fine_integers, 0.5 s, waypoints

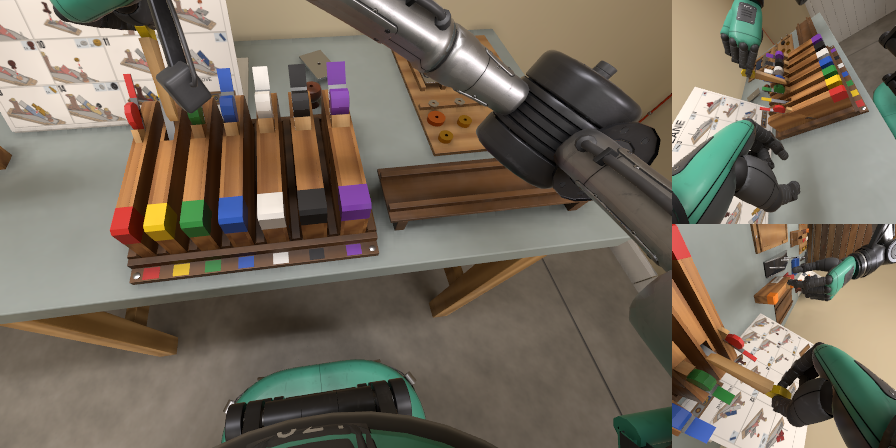R 550 150 1010, 76 -1 -65, 0 100 -1, 0, tips 15 36 124, 16 58 125, 7 45 63, -10 43 56, -22 41 51. L 469 397 970, 1 0 -100, -33 94 0, 18, tips 15 -24 125, 15 -70 126, 7 -43 74, -10 -40 66, -21 -39 60. Base. Camera 167 -11 1196, 48 -9 -87, -14 -99 3
54978,15039,100955,3,22779,-97,16,1503,3633,12423,1581,5777,12540,652,4521,6278,-1006,4254,5577,-2175,4125,5108,46916,39736,97018,-5327,30908,-37,1805,1477,-2368,12465,1542,-7029,12610,665,-4317,7352,-960,-4050,6632,-2108,-3890,5957,0,0,0

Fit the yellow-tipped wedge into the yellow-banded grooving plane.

55367,16772,98614,3,22624,-51,0,1628,4960,12008,1787,4480,12109,645,4464,6294,-1055,4212,5632,-2116,4076,5156,46882,39726,96964,-5330,30906,-53,1838,1493,-2341,12462,1537,-7016,12607,660,-4388,7337,-967,-4152,6550,-2086,-3885,5953,5,-30,0
